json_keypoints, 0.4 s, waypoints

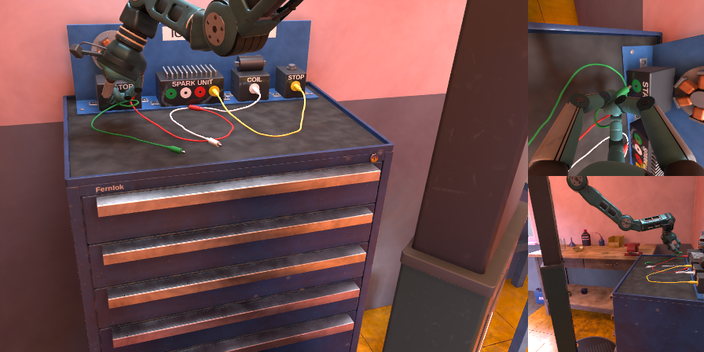R 682 -87 1023, 52 -15 -84, 26 -91 33, 4, tips 0 -7 151, -10 -6 133, -10 6 151. Base. Camera -199 643 1418, 48 -74 -47, -83 -56 5
{"arm": {"points": [619.3, -69.5, 1124.1, 679.0, -76.7, 1019.6, 685.3, -98.2, 1027.3], "thumb": [0.0, -7.5, 151.4], "index": [-10.0, -5.8, 133.4], "middle": [-9.9, 5.7, 150.5]}, "base": [0.0, 0.0, 0.000]}

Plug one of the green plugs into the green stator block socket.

{"arm": {"points": [636.3, -62.2, 1117.3, 690.1, -80.6, 1011.1, 689.7, -100.1, 1016.2], "thumb": [0.0, 0.5, 147.1], "index": [-9.4, -5.7, 134.2], "middle": [-2.1, 1.0, 146.2]}}
